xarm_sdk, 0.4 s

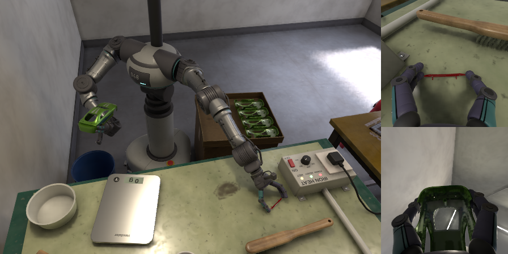R 423 15 813, 70 18 69, -25 97 0, 64, tips 0 -38 96, 8 37 97, -8 38 97. L 324 690 774, 25 80 -54, 93 -35 -9, 61, tips 0 37 96, 8 -35 97, -8 -35 97. Camera 819 663 1491, -62 -35 -70, -52 85 3
right.set_servo_cartesian([423.5, 15.2, 813.3, 0.1, 46.6, 14.7])
right.set_gripper_position(654)
right.move_thumb(0.0, -37.8, 96.1)
right.move_index(7.6, 36.6, 97.1)
right.move_middle(-7.6, 38.4, 96.7)
left.set_servo_cartesian([324.1, 690.3, 773.6, -170.4, -56.7, 61.1])
left.set_gripper_position(621)
left.move_thumb(0.0, 37.0, 96.2)
left.move_index(7.6, -35.0, 96.9)
left.move_middle(-7.6, -35.2, 96.7)

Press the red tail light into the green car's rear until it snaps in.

right.set_servo_cartesian([423.6, 15.1, 813.7, 0.1, 46.8, 14.7])
right.set_gripper_position(502)
right.move_thumb(0.0, -1.0, 87.8)
right.move_index(7.6, 8.6, 93.1)
right.move_middle(-7.6, 7.0, 93.1)
left.set_servo_cartesian([324.0, 690.2, 773.7, -170.4, -56.7, 61.1])
left.set_gripper_position(529)
left.move_thumb(0.0, 32.5, 96.2)
left.move_index(7.6, -30.1, 96.9)
left.move_middle(-7.6, -30.2, 96.7)
